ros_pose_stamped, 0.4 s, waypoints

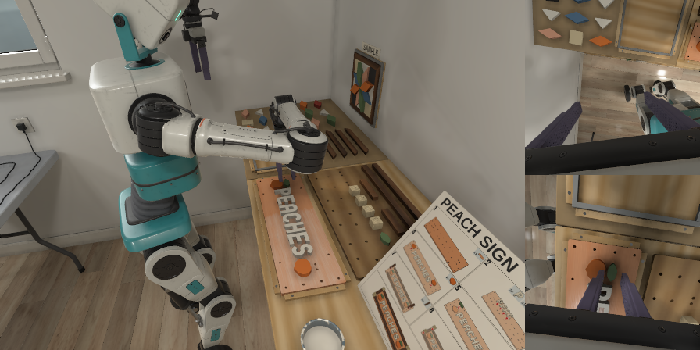R 417 -104 39, 0 0 -100, 96 -29 0, 34. L 290 340 321, 0 0 -100, 0 -100 0, 128. Base. Camera 26 -865 635, 30 77 -56, 91 -42 -8
right_pose: {position: {x: 0.4170, y: -0.1043, z: 0.0386}, orientation: {x: -0.802, y: -0.598, z: -0.001, w: 0.000}}
right_gripper: {position: 0.0343}
left_pose: {position: {x: 0.2895, y: 0.3404, z: 0.3208}, orientation: {x: 1.000, y: 0.000, z: 0.000, w: 0.000}}
left_gripper: {position: 0.1280}
base: {forward: 0.0000, left: 0.0000, turn_left: 0.000}

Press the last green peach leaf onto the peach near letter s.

right_pose: {position: {x: 0.4374, y: -0.1728, z: 0.0598}, orientation: {x: -0.802, y: -0.598, z: 0.000, w: 0.000}}
left_pose: {position: {x: 0.2895, y: 0.3403, z: 0.3209}, orientation: {x: 1.000, y: 0.000, z: 0.000, w: 0.000}}
